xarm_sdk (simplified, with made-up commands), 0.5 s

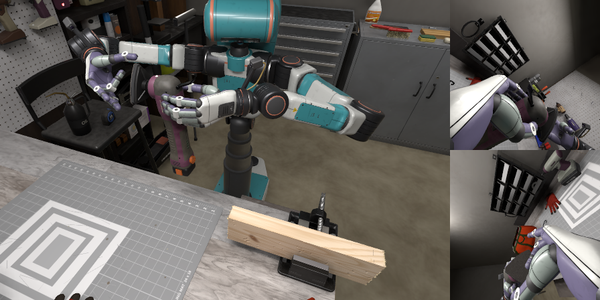R 575 -130 373, 6 98 19, 84 5 -55, 70, tips 3 -9 121, 23 115 114, 6 36 104, -14 119 113, -32 109 93. L 572 9 352, -5 -100 8, -100 5 0, 51, tips 13 -15 122, 20 -81 123, 3 -82 123, -13 -83 120, -29 -78 107. Camera 1033 294 634, -72 -26 -64, -35 94 1
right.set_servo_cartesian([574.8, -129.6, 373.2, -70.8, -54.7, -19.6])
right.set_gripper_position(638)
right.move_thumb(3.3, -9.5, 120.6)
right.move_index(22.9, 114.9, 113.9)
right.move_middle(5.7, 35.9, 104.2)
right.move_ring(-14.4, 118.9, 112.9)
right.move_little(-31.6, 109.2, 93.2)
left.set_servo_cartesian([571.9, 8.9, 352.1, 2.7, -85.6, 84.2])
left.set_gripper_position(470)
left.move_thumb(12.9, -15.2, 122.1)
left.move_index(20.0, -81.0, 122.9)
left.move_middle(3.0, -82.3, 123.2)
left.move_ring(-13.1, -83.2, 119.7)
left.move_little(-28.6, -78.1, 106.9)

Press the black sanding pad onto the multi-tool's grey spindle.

right.set_servo_cartesian([607.4, -214.3, 369.5, -71.6, -60.3, -31.9])
right.set_gripper_position(726)
right.move_thumb(15.3, -0.5, 121.6)
right.move_index(21.0, 94.9, 121.9)
right.move_middle(4.2, 94.2, 122.8)
right.move_ring(-12.4, 95.9, 119.9)
right.move_little(-28.1, 95.5, 101.3)
left.set_servo_cartesian([575.1, 5.0, 360.0, -4.8, -85.6, 91.6])
left.set_gripper_position(335)
left.move_thumb(19.5, -51.1, 109.1)
left.move_index(19.9, -59.1, 120.8)
left.move_middle(4.2, -67.8, 120.6)
left.move_ring(-12.0, -77.2, 119.2)
left.move_little(-28.4, -76.9, 107.1)
